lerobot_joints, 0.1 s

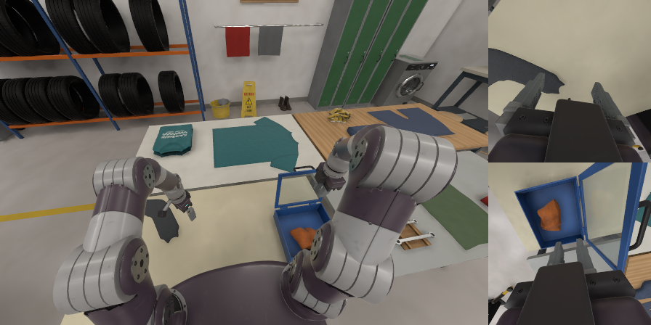R joints 35 3 19 110 3 46 -125, 337 -376 1112, 6 0 -100, 100 -3 6, 27. L joints 1 22 43 86 -1 29 -46, 442 193 936, 1 0 -100, -72 -70 -1, 94. Torso joints 770. Base. Camera 21 -15 1648, 69 -12 -71, -18 -98 0
{"right_j1.pos": 35.4, "right_j2.pos": 2.5, "right_j3.pos": 18.7, "right_j4.pos": 110.1, "right_j5.pos": 2.6, "right_j6.pos": 46.0, "right_j7.pos": -125.4, "right_grip.pos": 29, "left_j1.pos": 0.5, "left_j2.pos": 21.7, "left_j3.pos": 42.6, "left_j4.pos": 86.4, "left_j5.pos": -0.5, "left_j6.pos": 28.9, "left_j7.pos": -45.8, "left_grip.pos": 100, "t1.pos": 770.3, "forward.pos": 0.0, "left.pos": 0.0, "turn_left.pos": 0.0}

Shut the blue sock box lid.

{"right_j1.pos": 31.7, "right_j2.pos": 8.2, "right_j3.pos": 16.2, "right_j4.pos": 101.7, "right_j5.pos": 4.3, "right_j6.pos": 48.6, "right_j7.pos": -122.6, "right_grip.pos": 29, "left_j1.pos": 0.5, "left_j2.pos": 21.7, "left_j3.pos": 42.6, "left_j4.pos": 86.4, "left_j5.pos": -0.5, "left_j6.pos": 28.9, "left_j7.pos": -45.8, "left_grip.pos": 100, "t1.pos": 770.3, "forward.pos": 0.0, "left.pos": 0.1, "turn_left.pos": 0.0}
